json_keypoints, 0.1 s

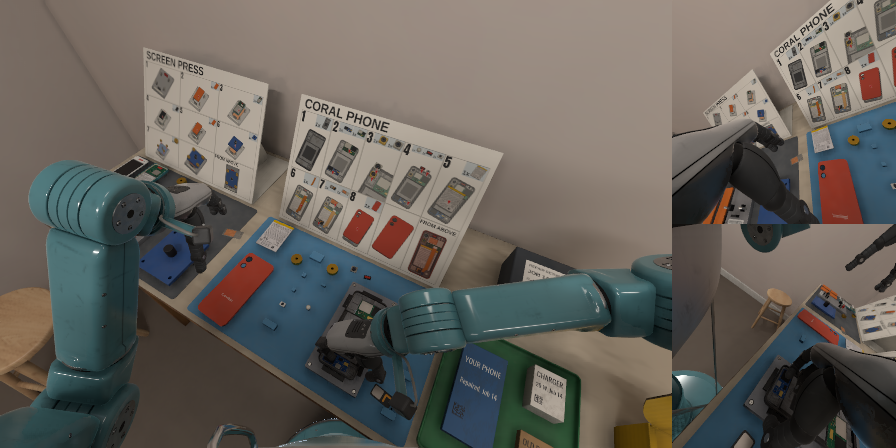R 255 -25 35, -22 -5 -98, 47 87 -15, 39, tips 15 10 115, 15 84 116, 6 44 70. L 426 212 187, 0 0 -100, -100 0 0, 96, tips 15 12 123, 21 -106 124, 4 -106 125. Base. Head 0 52. Camera 132 0 588, 62 0 -78, 0 -100 0
{"right": {"points": [280.7, -19.3, 151.6, 240.8, -50.4, 38.9, 268.6, 0.5, 30.3], "thumb": [15.0, 10.4, 114.7], "index": [15.4, 84.0, 116.0], "middle": [6.3, 44.2, 70.4]}, "left": {"points": [425.8, 211.7, 307.5, 367.9, 211.7, 187.5, 483.9, 211.7, 187.5], "thumb": [15.1, 12.0, 123.1], "index": [21.2, -105.7, 124.2], "middle": [4.1, -106.2, 125.3]}, "base": [0.0, 0.0, 0.000], "head": [-0.001, 0.900]}

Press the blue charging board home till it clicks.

{"right": {"points": [280.4, -19.3, 151.7, 239.6, -51.9, 39.6, 267.9, -0.4, 30.1], "thumb": [15.0, 10.3, 114.9], "index": [15.6, 84.6, 116.0], "middle": [6.3, 43.8, 73.7]}, "left": {"points": [425.8, 211.7, 307.5, 367.8, 211.7, 187.5, 483.8, 211.7, 187.5]}, "head": [0.002, 0.898]}
